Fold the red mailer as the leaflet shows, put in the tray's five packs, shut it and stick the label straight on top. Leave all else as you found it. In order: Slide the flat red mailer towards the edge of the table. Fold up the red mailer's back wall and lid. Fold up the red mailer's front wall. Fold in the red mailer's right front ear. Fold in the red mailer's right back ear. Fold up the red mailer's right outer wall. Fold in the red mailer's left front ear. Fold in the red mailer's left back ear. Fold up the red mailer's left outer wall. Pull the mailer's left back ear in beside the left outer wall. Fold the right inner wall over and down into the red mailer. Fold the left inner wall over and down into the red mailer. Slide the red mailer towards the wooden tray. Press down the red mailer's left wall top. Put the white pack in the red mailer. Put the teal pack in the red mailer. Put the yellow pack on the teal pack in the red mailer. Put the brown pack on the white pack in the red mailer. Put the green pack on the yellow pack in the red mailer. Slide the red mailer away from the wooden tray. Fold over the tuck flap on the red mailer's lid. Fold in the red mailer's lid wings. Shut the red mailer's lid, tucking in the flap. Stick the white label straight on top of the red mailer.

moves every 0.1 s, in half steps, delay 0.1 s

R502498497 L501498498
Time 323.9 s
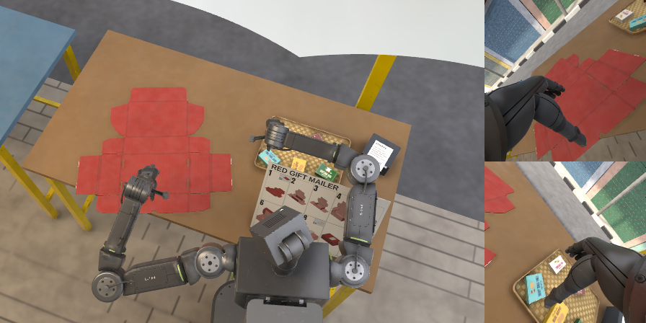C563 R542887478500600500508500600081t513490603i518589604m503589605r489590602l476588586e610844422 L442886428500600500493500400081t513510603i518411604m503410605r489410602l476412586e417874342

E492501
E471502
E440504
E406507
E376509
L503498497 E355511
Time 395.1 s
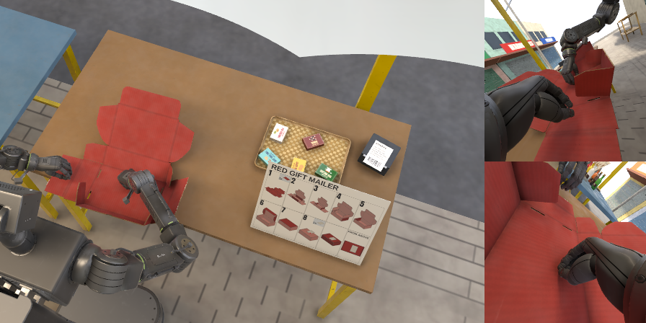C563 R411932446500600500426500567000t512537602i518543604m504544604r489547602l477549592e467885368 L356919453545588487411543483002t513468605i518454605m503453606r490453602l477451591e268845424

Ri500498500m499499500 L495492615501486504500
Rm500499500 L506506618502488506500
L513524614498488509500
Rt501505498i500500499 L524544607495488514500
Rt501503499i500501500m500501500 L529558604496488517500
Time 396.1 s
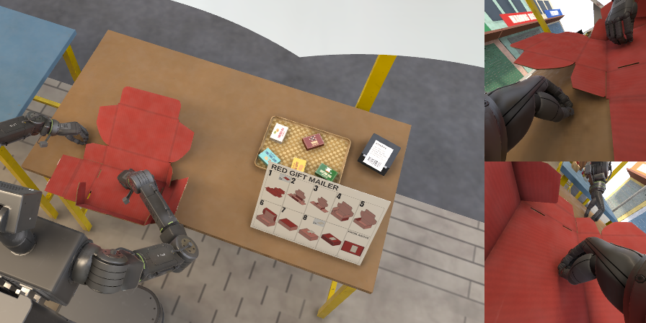C563 R411932446500600500426500567000t512537603i517543604m504544604r489547602l477549592e467885368 L364932495533593486409528468000t514465604i518454605m503453606r490453602l477451591e299855442

Rt502505498 L526464440507492504500
Rt502504499i500499500 L496448427517480508500
Rt501503499m500501500 L492446420521476509500
Rt501502500i500501501 L511448415523474510500
Rt501501500 L534450417521476511500
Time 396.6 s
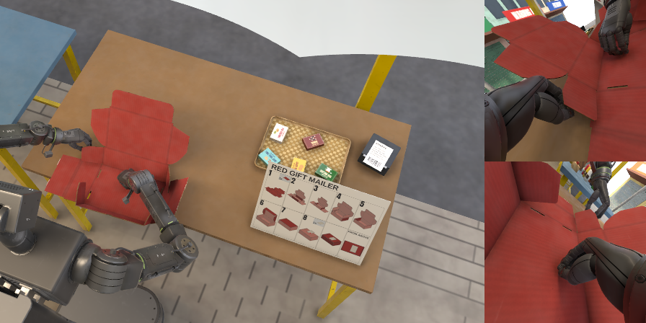C563 R411932446500600500426500567000t512537603i517543604m504544604r489547602l477549592e467885368 L369924482530595497412526461002t513468604i518454605m503453606r490453602l477451591e289846441

Ri500502500 L561456424519476510500i500499500
Rt501500500 L579468436515478509500
Rt501499501i500503501m500501501 L591488454510478508500e572490537
Rt501501500i500500501m500500501 L591502468505480505500i500498501e574522530
Rt502505498i500498500m500499500 L567508481501486504500e554530519
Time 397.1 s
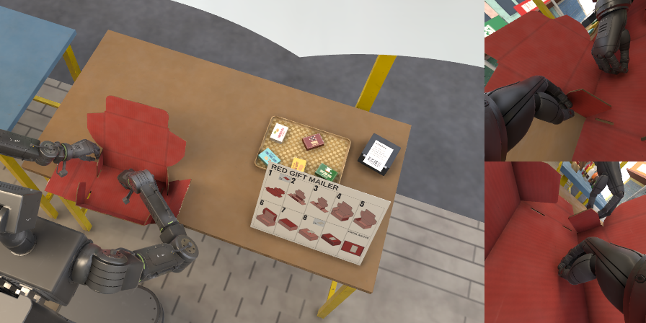C563 R411932446500600500426500567000t512537603i518544604m504545604r489547602l477549592e467885368 L382917469523596513418526449002t513468604i517454605m503453606r490453602l477451591e293834445

Rt502506498 L537506490e532516510
Rt501503499i500499500 L514502496500498500500
Rt501501500i500501500m500501500
Rt501500500 Li501500500
Rt501499501i500502501m500501501 L496500501499500498500
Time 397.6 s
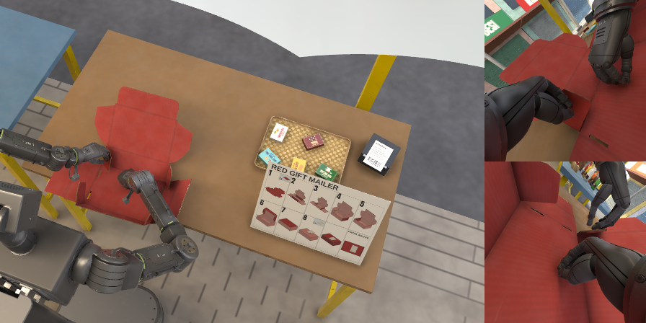C563 R411932446500600500426500567000t512537603i518543604m504545604r489547602l477549592e467885368 L389918467521597515420526445003t513468604i517453606m503453606r490453602l477451591e300837448

Rt501500501i500501501 L472500511497506490500
Rt501504499i500499500m500499500 L443498521493512481500
Rt501502499m499500500 L419498529492518475500i499500500
Rt501500500i500501500m500501500 L407496530492518475500
Rt501499500 L396482529492512477500
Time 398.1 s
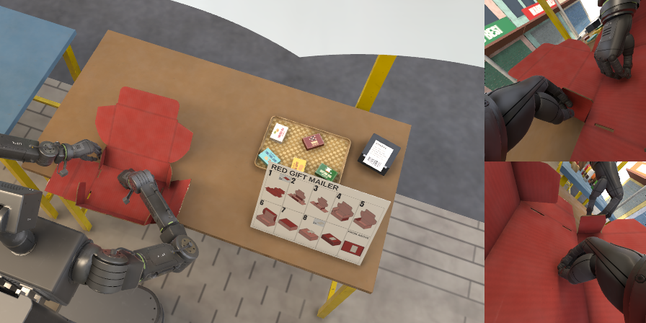C563 R411932446500600500426500567000t512537603i518543604m503544604r489547602l477549592e467885368 L380917471532594509420532450002t513468604i518454605m503453606r490453602l477451591e290840443

Rt501498501 L393468519494506479500
Rt501499501 L415470499498496478500
Rt501503499i500499500m500499500 L446484477503490479500
Rt501504499i500498500 L472498462505486478500
L480504456507484478500
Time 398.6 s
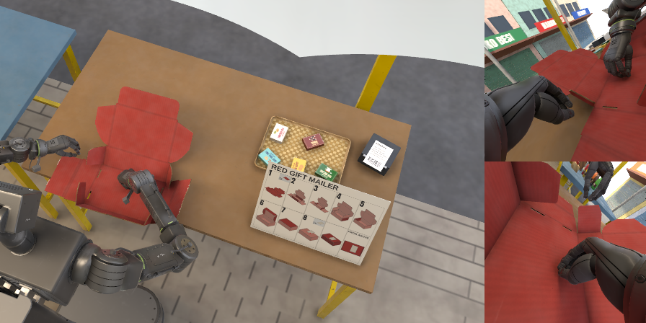C563 R411932446500600500426500567000t512537603i518544604m504545604r489547602l477549592e467885368 L363913471547588507425544450002t513468604i517454605m503453606r490453602l477451591e270849425

Rt501502499i500499500 L482506455509484477500
Rt501501500i500501500m500501500 L480508456509482479500
Rt501500500 L480508456507482480500
Rt501499501i500502501m500501501 L479508452507480480500
Rt501500501i500501501 L476510440510476475500
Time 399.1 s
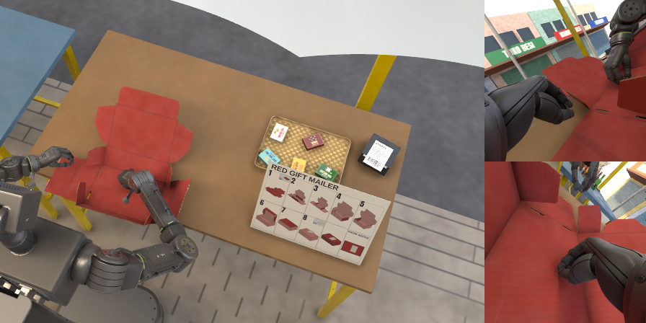C563 R411932446500600500426500567000t512537603i518544604m503545604r489547602l477549592e467885368 L359914462559579518439557445002t513468604i517454605m503453606r490453602l477451591e264864404

Rt501502499i500499500 L470512425513470472500
Rt501501500i499500500 L463514414515464471500
Rt501499500i500501500 L460516411516462473500
L466522416518462475500
Rt501498501i500502501 L476528422521464478500
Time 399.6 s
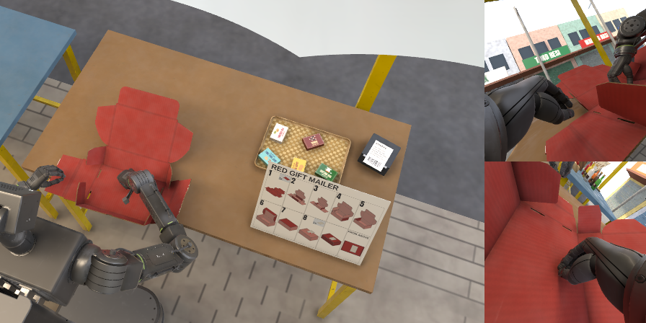C563 R411932446500600500426500567000t512537603i518544604m504545604r489547602l477549592e467885368 L352915447567564539465572441002t513468604i517454605m503453606r490453602l477451591e271881365

L488538429526466481500
Rt501501500i500501500 L498546436529468486500
Rt501500500 L503550441530470488500e635518422
Rt501498501i500501501 L506552445533470491500e613514450
L504552445533470491500e590512473
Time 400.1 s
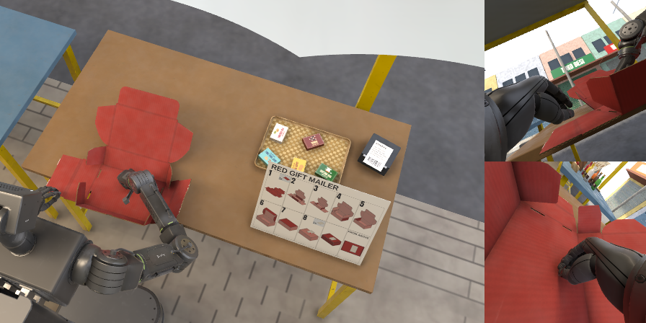C563 R411932446500600501426500567000t512537603i518544604m504545604r489547602l477549592e467885368 L350923433561546565487586451002t513468604i517454605m503453606r490453602l477451591e300887335

Rt501500500 L507556449534472495500e569516495
Rt501500500i500501500 L514570467529480501500e538528527
Rt501499500 L522582488521486509500e514538554
Rt501498501i500502501 L517564504e499532552
Rm500501501 L510536506503496505500
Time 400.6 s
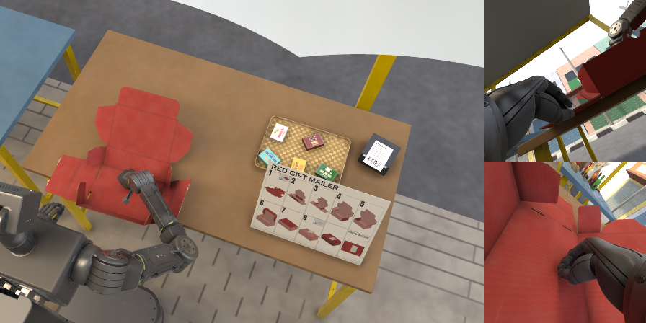C563 R411932446500600501426499567000t512536603i518544604m504545604r489547602l477549592e467885368 L352937426549529582493595470002t513468604i517454605m503453606r490453602l477451591e312892335

Rt501500500i500501500
Rt501499500i500502500
Rt501498501
Rt501500501i500501501 L505506503501500502500
Rt502504499i500498500m500499500 L513542511502500508500e496520540
L525572526504500514500e496536580
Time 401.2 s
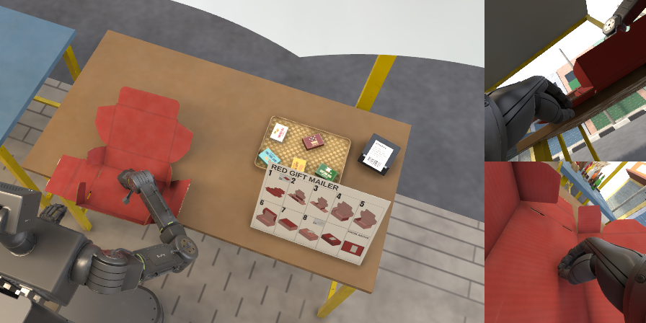C563 R411932446500600501426500567000t512537603i518544604m504545604r489547602l477549592e467885368 L352940426548529583492595471002t513468604i517454605m503453606r490453602l477451591e312894339

Rt502502499i500499500m500500499 L536558559504500514500e489538594
Rt501500500m500501500 L538516583e493528576
Rt501499500i500501500 L526478570500502506500e479510540
Rm500501501 L508464539e466494511
Rt501499501 L493458512497506503500e449484495
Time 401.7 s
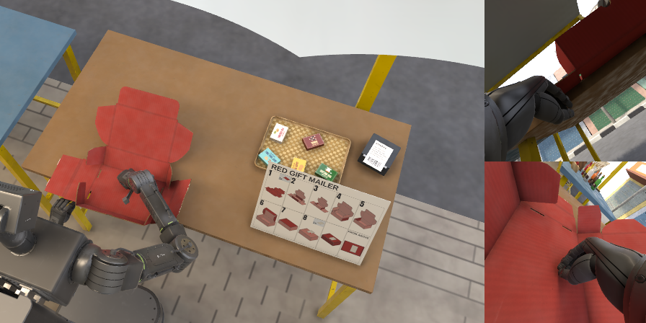C563 R411932446500600500426500567000t512536603i518544604m504545604r489547602l477549592e467885368 L359947438546530584486595473002t513468604i517454605m503453606r490453602l477451591e311900355

Rt501503499i500499500m500499500 L485456506494508502500e444480490
Rt502507498i499497499m500498500 L487450505494510502500
L491448504495512503500m500499500
Rt502506498m500499500 L496452501493516506500
Rt502504499i500498500 L502460501493520506500
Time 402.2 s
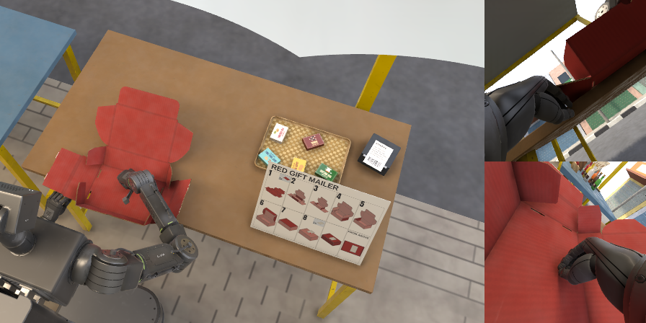C563 R411932446500600500426500567000t511537603i517544604m503544604r489547602l477549592e467885368 L357938440550534580482594471002t513468604i517454605m503454605r490453602l477451591e300896353

Rt502501500i500499500m500501500 L504466501491522506500m500499500
Rt502500500i500500501 L508468500491524506500
Rt502499500i500501500 L512468499491524506500i501498500
Rm500501501 L516470498491524506500
Rt502498501i500502501 L518470499494524508500i501497501
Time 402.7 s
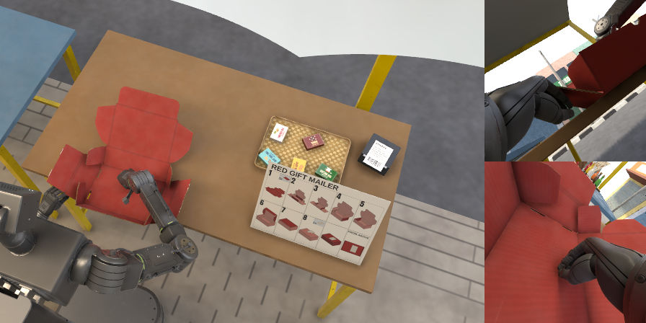C563 R411932446500600500426500567000t511536603i517543604m503545604r489547602l477549592e467885368 L358930439560542568473591469002t513468604i517455605m503453605r490453602l477451591e288891355

Rt502501500i500501500 L520470497494524508500
Rt502506499i500498500m500499500 L520474499494524508500
Rt502506498 L520478499492524508500i500498500
L522480498492524508500
Rt502503499i500499500 L522480498494524510500
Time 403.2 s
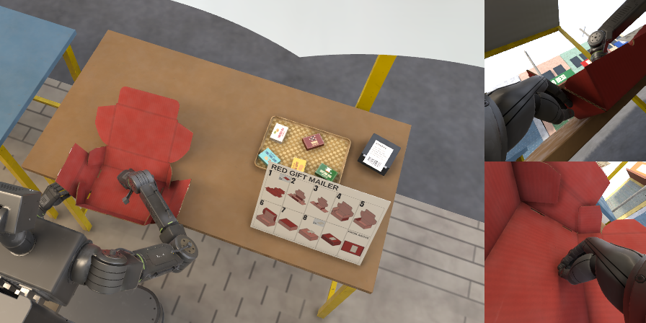C563 R411932446500600501426500567000t511537603i517543604m503545604r489547602l477549592e467885368 L362924439568548555462587470003t513468604i518453605m503453605r490453602l477451591e279887363

Rt502501500i500501500m500501500 L523484500494524510500i499499500
Rt502500500i500502500 L523486502494524510500
Rt501499501 L522488505494524510500i500498501
Rt501498501i500502501m500501501 L524488504494524510500
Rt502501500i500500501m500500501 L523492502495524512500i501496502
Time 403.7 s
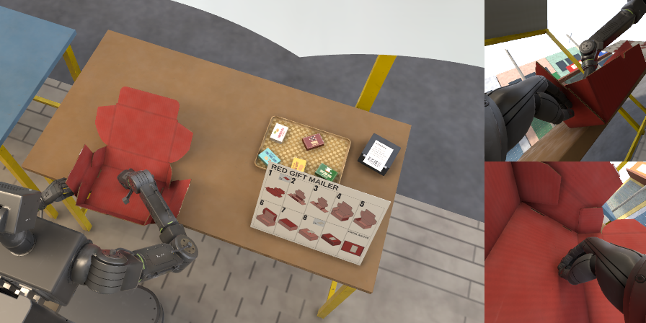C563 R411932446500600500426500567000t511537603i517544604m503545604r489547602l477549592e467885368 L367921438573556540451583474001t513468604i517455604m503453605r490453602l477451591e273883375

Ri500499500 L523494502495524512500i501495502
Rt502500500i500501500 L521496503493524514500
Rt501499500 L521496503494524516500i500494502
Ri500502501 L522496505494522516500i500493502
Rm500501501 L524498504496522516500
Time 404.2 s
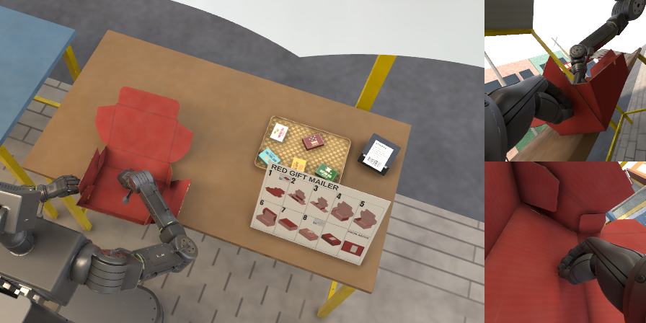C563 R411932446500600501426500567000t511536603i518544604m504545604r489547602l477549592e467885368 L371920438573564524439577480001t513468604i517456605m503453605r490453602l477451591e269878390

Rt502503499i500500501m500501500 L524500504498520515500i501491502
L525500502498522515500i501490503
Rt502503500i500501500 L528502503496524517500i501489503
Rt502502500 L530504503497526519500i501488504
L523504502498520515500i501487504
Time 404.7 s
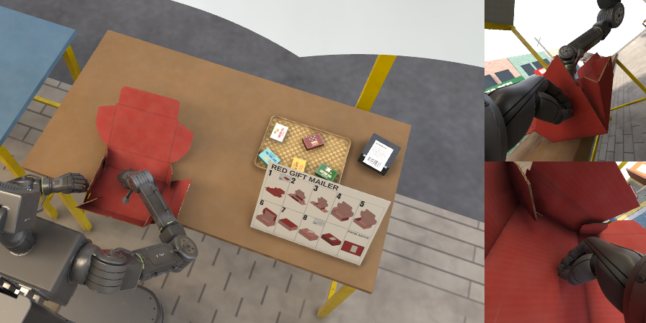C563 R411932446500600501426500567000t511536603i517542604m504545604r489547602l477549592e467885368 L375920439568572511428569489001t513469604i517458604m503453605r490453602l477451591e270871405

Rt502500500 L513502501i501486504
Rt502501500 L490498501500492494500i501485504
Rt502502499 L471496501502478483500i501485504
Rt502505499i500499500m500499500 L456500499504468476500i501487503
Ri500498500 L452506500506464474500
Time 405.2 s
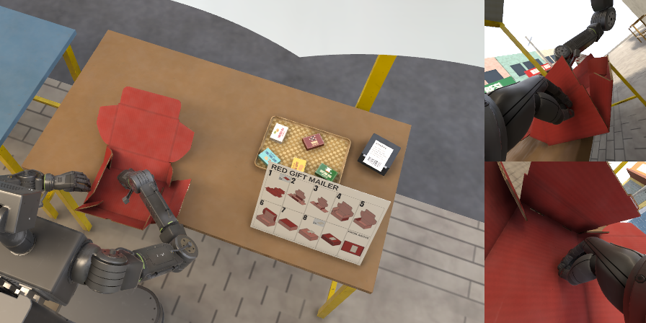C563 R411932446500600500426500567000t511536603i517543604m504545604r489547602l477549592e467885368 L375920439566574508426567491004t513469604i518450606m503453605r490453602l477451591e270869408

Rt502507498i500497499m500498500 L449516501508462475500i501496501
Rt502505498i500498499m500499500 L449524501508462475500i500499500
Rt502503499i500499500 L444536500509462477500i500503500
Rt501501500i499500500m500501500 L444544500509462479500i500505499
Rt501500500i500501500 L459536500507472486500i500506499
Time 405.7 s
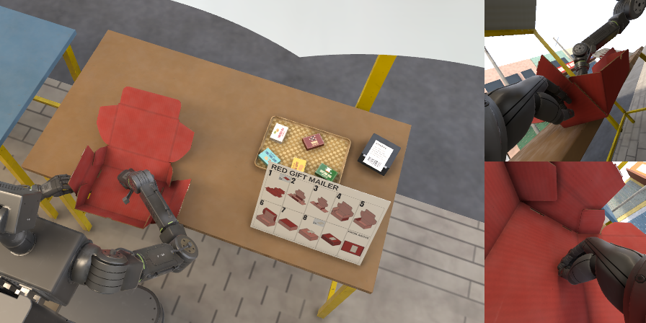C563 R411932446500600500426500567000t512537603i518544604m503545604r489547602l477549592e467885368 L364923440574560529444580478007t513469604i518444608m503453605r490453602l477451591e268877386

Rt501499501 Li499506498
Rt502498501i500502501m500501501 L494508502502492499500i499505498
Rt502500500i500500501
Rm500500501
Rt502499500 L496498493
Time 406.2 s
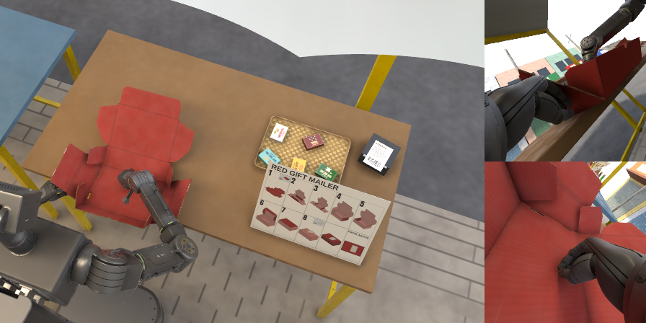C563 R411932446500600500426500567000t511537603i518544604m504545604r489547602l477549592e467885368 L359927441573555540452583473003t513469604i517453605m503453605r490453602l477451591e271881378

Rt501499501i500502501 L481492459
Rt501498501 L464484425499502502500
Ri500503501m500502501 L463470421495504512500
L471456437488508524500
L485446458484512533500
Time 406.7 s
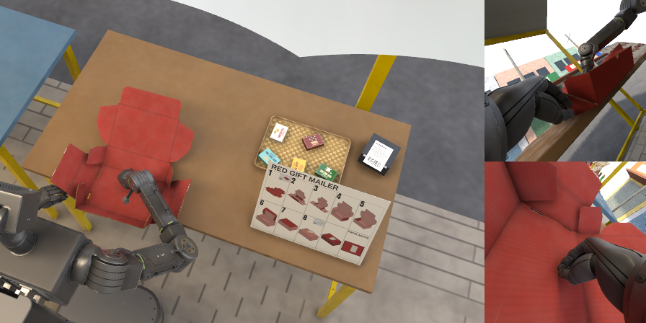C563 R411932446500600501426500567000t511536603i517543604m504545605r489547602l477549592e467885368 L354925431572557539450582473003t513469604i517453605m503453605r490453602l477451591e266875371

Rt501497501 L492444469481514538500t500502500i500498500m500498500r500498500l500498500
L505442478483518539500
Ri500503501 L517442487483520539500t500503500i500497500m500497500r500497500l500497500
L537440499487522538500t500505500i500494500m500495500r500494500l500494500
L548440508489524536500t500503500i500497500m500497500r500497500l500497500
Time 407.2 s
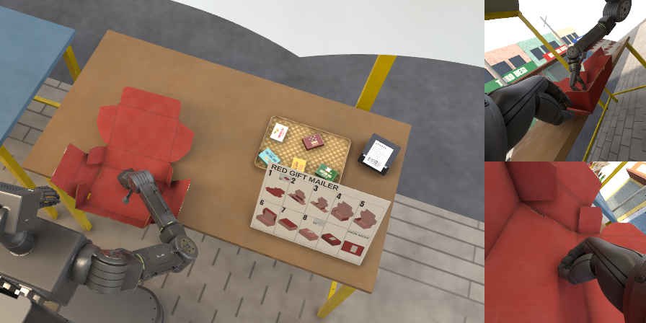C563 R411932446500600501426500567000t511536603i517543604m504545604r489547602l477549592e467885368 L352914424557579524427561470007t513471604i517451605m503451605r490451602l477449591e254856378

L551444514490524532500t500507500i500493500m500493500r500493500l500493500
L543450516491520529500t500506500i500494500m500494500r500494500l500494500e518450617
L536458520492518527500t500502500i500498500m500498500r500498500l500498500e523472587
L538464534494520526500t500505500i500495500m500495500r500495500l500496500e530508567
L544470551496528526500t500502500i500498500m500498500r500498500l500498500e541542562
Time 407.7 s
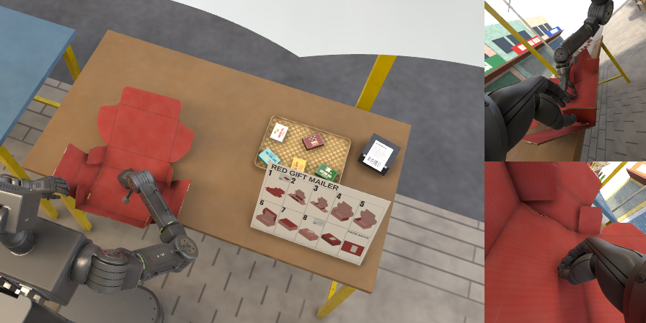C563 R411932446500600500426500567000t511536603i517543604m504545604r489547602l477549592e467885368 L361903426538592510411539479022t512478604i518443605m503443605r489443602l477441591e256845403

L549482576498536523500t500507500i500493500m500493500r500493500l500493500e559570567
L552490598501542518500t500502500i500498500m500498500r500499500l500498500
L552498613502546516500t500506500i500494500m500494500r500494500l500494500
L549500619502546514500t500502500i500499500m500499500r500498500l500499500
L550502619502544516500t500506500i500494500m500494500r500494500l500495500
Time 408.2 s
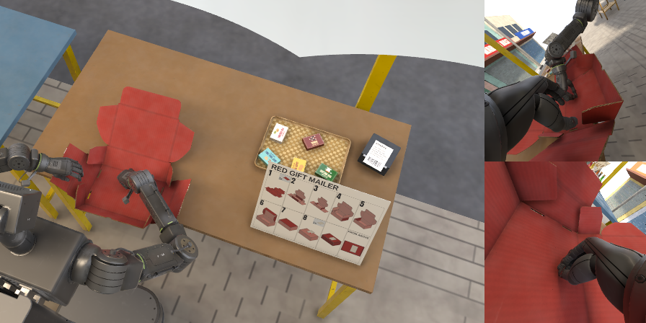C563 R411932446500600500426500567000t511536603i517543604m504545604r489547602l477549592e467885368 L370900443523597501403523503034t512484604i518437605m503437605r489437602l477435592e269858418

L550502619502544516500t500502500i500499500m500499500r500499500l500499500
L549504617505544517500t500506500i500494500m500494500r500495500l500495500e632508588
L546504614504542515500r500496500l500496500e628476589
L534504582504530514500e593466565
L518500545
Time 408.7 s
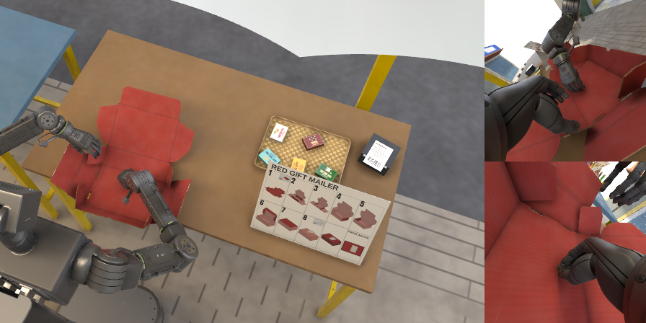C563 R411932446500600500426500567000t511536603i517543604m504545604r489547602l477549592e467885368 L380902468511599495407512536047t512490605i518430605m503430605r489430602l477428592e296864436

hold
hold
hold
L499526502e498498501
L497552505e502502499
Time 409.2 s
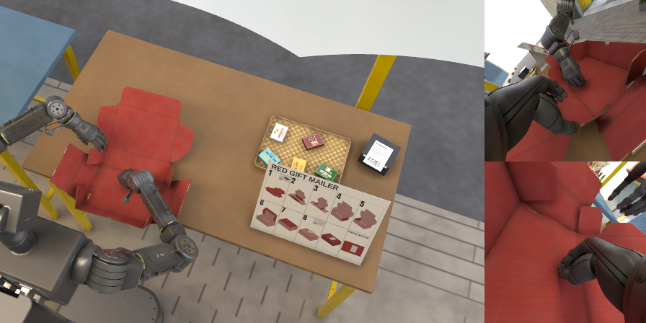C563 R411932446500600500426500567000t511536603i517543604m504545604r489547602l477549592e467885368 L382902474508600496410509542050t512492604i518429605m503429605r489429602l477428592e302861441

L494572508
L494570508t500496500i500503500m500503500r500503500l500503500
L497550503502498499500t500494500i500506500m500505500r500505500l500505500
L502524499502496499500t500492500i500508500m500507500r500507500l500507500
L503504495502494499500t500496500i500505500m500507500
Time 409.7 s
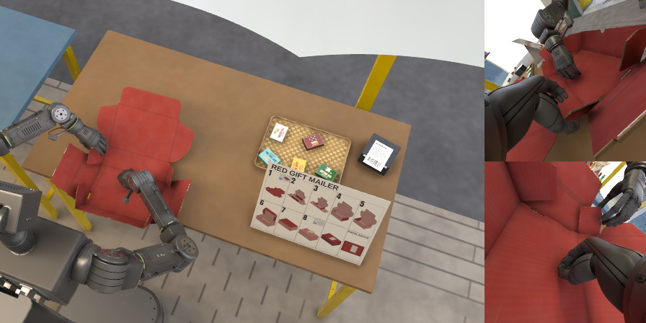C563 R411932446500600500426500567000t511536603i517543604m504545604r489547602l477549592e467885368 L381914475508600496410509542044t512489605i518432605m503432605r489432602l477431592e304863440

L505496495500494500500t500494500i500506500m500507500r500507500l500506500
L507496494500494500500t500490500i500510500m500510500r500510500l500510500
L507496494500494500500t500496500i500504500m500505500r500505500l500505500
L507496494500494500500t500496500i500505500m500505500r500505500l500505500
L507496494500494500500t500496500i500505500m500505500r500505500l500505500
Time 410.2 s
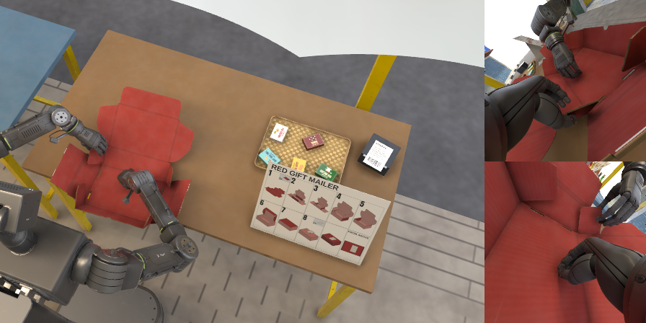C563 R411932446500600500426500567000t511536603i517543604m504545604r489547602l477549592e467885368 L382914474508600497408509538022t512478605i518444605m503444605r489443602l477442592e303864439

Lm500505500r500505500
Lt500495500i500505500m500505500r500505500l500505500
Lt500494500i500505500m500505500r500505500l500505500
Lt500494500i500505500m500505500r500505500l500505500
Lt500494500i500505500m500506500r500505500l500505500
